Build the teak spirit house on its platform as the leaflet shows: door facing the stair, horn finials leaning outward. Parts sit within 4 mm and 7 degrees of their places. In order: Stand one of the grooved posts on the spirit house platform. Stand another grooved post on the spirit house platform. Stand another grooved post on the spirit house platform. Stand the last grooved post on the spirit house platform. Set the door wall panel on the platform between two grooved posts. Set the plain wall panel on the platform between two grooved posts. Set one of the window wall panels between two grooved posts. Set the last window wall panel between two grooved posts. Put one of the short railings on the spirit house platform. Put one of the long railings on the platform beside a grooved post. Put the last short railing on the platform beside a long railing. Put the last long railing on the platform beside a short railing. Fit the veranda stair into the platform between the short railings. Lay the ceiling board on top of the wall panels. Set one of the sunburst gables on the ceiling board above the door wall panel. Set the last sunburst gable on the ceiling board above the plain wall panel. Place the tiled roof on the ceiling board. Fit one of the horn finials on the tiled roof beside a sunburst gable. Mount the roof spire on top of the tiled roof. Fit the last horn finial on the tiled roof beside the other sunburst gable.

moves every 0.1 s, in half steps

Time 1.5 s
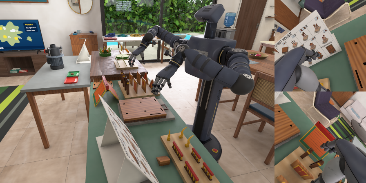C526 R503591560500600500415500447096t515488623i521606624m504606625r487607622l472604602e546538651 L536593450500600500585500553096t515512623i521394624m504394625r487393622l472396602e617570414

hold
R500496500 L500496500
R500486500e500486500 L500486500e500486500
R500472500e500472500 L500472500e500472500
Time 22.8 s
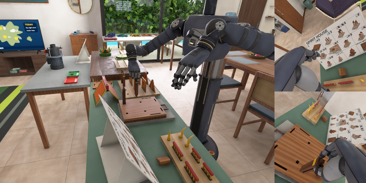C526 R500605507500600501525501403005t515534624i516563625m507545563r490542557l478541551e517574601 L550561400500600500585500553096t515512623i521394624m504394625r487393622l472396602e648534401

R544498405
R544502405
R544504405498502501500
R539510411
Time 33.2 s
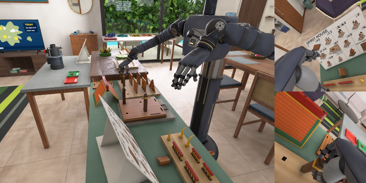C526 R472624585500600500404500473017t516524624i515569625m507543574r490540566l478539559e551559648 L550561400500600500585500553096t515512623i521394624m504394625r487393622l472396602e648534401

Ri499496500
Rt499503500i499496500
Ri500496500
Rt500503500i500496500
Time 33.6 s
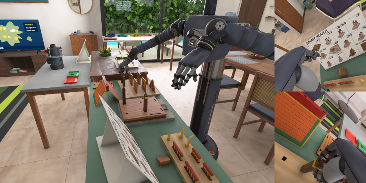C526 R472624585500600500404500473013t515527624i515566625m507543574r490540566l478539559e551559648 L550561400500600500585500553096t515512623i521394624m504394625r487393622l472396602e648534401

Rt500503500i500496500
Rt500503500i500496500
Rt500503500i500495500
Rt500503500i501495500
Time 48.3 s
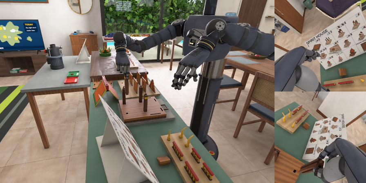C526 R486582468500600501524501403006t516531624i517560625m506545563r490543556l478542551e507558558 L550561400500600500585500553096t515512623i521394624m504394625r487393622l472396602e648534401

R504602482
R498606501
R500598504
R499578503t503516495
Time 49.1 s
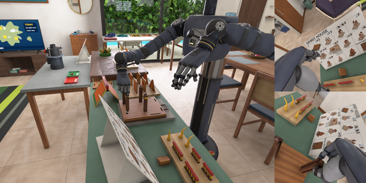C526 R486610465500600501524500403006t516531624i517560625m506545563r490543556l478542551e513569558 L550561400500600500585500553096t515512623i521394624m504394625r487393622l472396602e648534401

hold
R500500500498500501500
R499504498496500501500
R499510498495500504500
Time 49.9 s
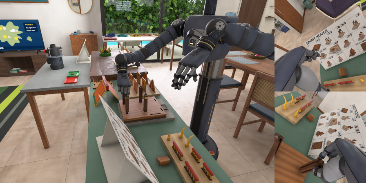C526 R486613465498600497524498403006t517531624i517560625m506545563r490543556l478542551e514571559 L550561400500600500585500553096t515512623i521394624m504394625r487393622l472396602e648534401

R500508500
R502510499
R502508499
hold
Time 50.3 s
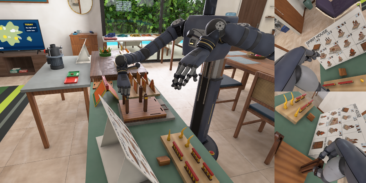C526 R486614465498600497524498403006t517531624i517560625m506545563r490543556l478542551e514571559 L550561400500600500585500553096t515512623i521394624m504394625r487393622l472396602e648534401

hold
hold
R500506500
R500512500
R501512502
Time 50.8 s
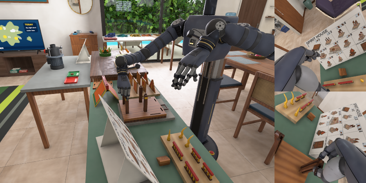C526 R486616465498600497524498403006t517531624i517560625m506545563r490543556l478542551e515572558 L550561400500600500585500553096t515512623i521394624m504394625r487393622l472396602e648534401

R501506502t502512496i501489496
Rt501504499i500496499
R500502500t500499500i500501500
Rt500498500i500502500
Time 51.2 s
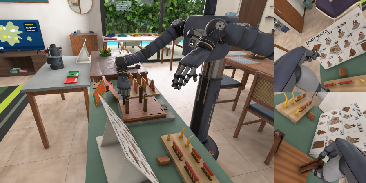C526 R486616465498600497524498403008t517530624i517561625m507545563r490543556l478542551e515572558 L550561400500600500585500553096t515512623i521394624m504394625r487393622l472396602e648534401

Rt500497500i500503500
Rt500496500i500504500
Rt499492500i499509500m500499505r500498503l500498503
Rt499494500i499508500m500498507r500498506l500499503
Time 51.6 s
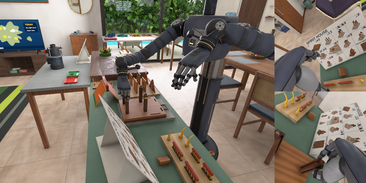C526 R486617465498600497524498403015t516526624i516566625m507545564r490543557l478542551e515572558 L550561400500600500585500553096t515512623i521394624m504394625r487393622l472396602e648534401

Rm500498508r500499504l501498506
Rm500500506r500499503l500500504
R500496500m500501504r500500502l500500503
R500480500l500500502
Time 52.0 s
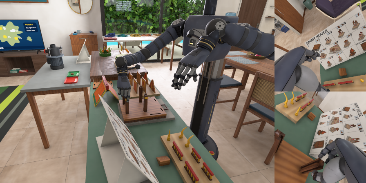C526 R486616465498600497524498403021t516522624i516572625m507544573r490541562l478540557e515572558 L550561400500600500585500553096t515512623i521394624m504394625r487393622l472396602e648534401

R498460501r500500502
R498444501m500500501r500500502
R501440502l501500501
R501462502r500500502
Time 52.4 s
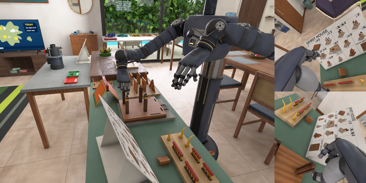C526 R486605465498600497524498403021t516522624i516572625m507544574r490541564l479540558e513569559 L550561400500600500585500553096t515512623i521394624m504394625r487393622l472396602e648534401

R500486500
Rl500499501
Rr500500501
Ri499501500
Rt499496501i500505501m499500504
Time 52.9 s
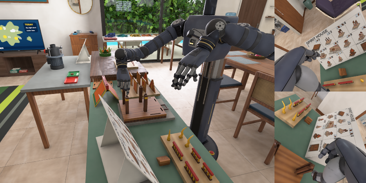C526 R486604465498600497524498403021t516522624i515572625m507544574r490541566l479539560e512568559 L550561400500600500585500553096t515512623i521394624m504394625r487393622l472396602e648534401

Rt499486502i502514502m499504521
Rt499475501i505525501m498526543
Rt500472498i507527498m499551545
Rt500479497i506519497m499553529
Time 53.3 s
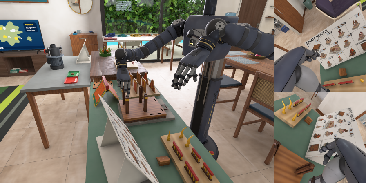C526 R486604465498600497524498403067t515499625i520597627m504565616r490541566l479539560e512568559 L550561400500600500585500553096t515512623i521394624m504394625r487393622l472396602e648534401

Rm502540509
Ri502504499m502519500
hold
hold
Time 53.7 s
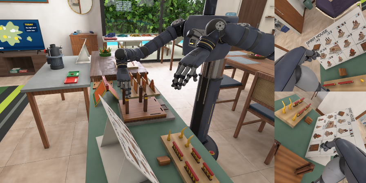C526 R486604465498600497524498403096t515488623i524605625m506605625r490541566l479539560e512568559 L550561400500600500585500553096t515512623i521394624m504394625r487393622l472396602e648534401

Rm500501500
hold
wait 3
R501490515500498500500t500504501i500498501m500498500e493494515
R503480531500494500500t500515501i500489500m500489500
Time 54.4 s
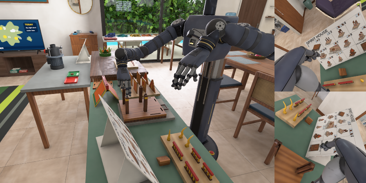C526 R486603467498600497525498403096t515490623i524604625m506605625r490541566l479539560e512568560 L550561400500600500585500553096t515512623i521394624m504394625r487393622l472396602e648534401

R506478551500484500500t500516501i500488500m500487500
R510484567500476500500t500513500i500489499m500488500
R508488574499468498500t500512500i500488500m500488500
R508494574501464497500t500515500i500486500m500488500
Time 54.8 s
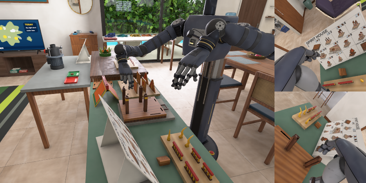C526 R488600481499600497543497410064t515508624i524587625m506589625r490541566l479539560e510568570 L550561400500600500585500553096t515512623i521394624m504394625r487393622l472396602e648534401

R507498572501462497500t500516500i500486500m500488500
R507500572501462497500t500512500i500488500m500488500
R508500574502462499500t500509500i500488500m500488500
R508502574502462499500t500508500i500489500m500488500
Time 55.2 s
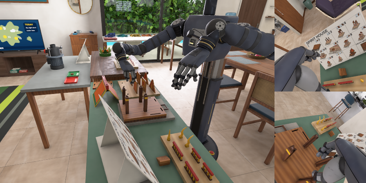C526 R490600496500600497566498425034t515523624i524570625m506574625r490541566l479539560e509567579 L550561400500600500585500553096t515512623i521394624m504394625r487393622l472396602e648534401

R510504573501462497500t500502500i500496500m500490500
R509504571501464497500t500503500i500497500m500495500
R507506572501464497500t501501500m500500499
R507508572501462497500t501507498i500496499m500499499r500500499l500500499
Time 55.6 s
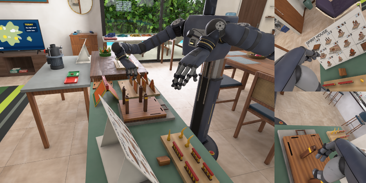C526 R491601511502600497583497445025t515527624i524566625m506567625r490541566l479539560e509567587 L550561400500600500585500553096t515512623i521394624m504394625r487393622l472396602e648534401

R509508571502462499500t500502500i500499500m500499500r499500500l501500500
R509508571502462499500t501507498i500497499m500495499r500500499l500500499
R507510572502464499500t500498501i500501501m500499501r500500501l500500501e494476543
R507512572501464497500t500503500i500499500m500499500r500499500l500500499e490462548
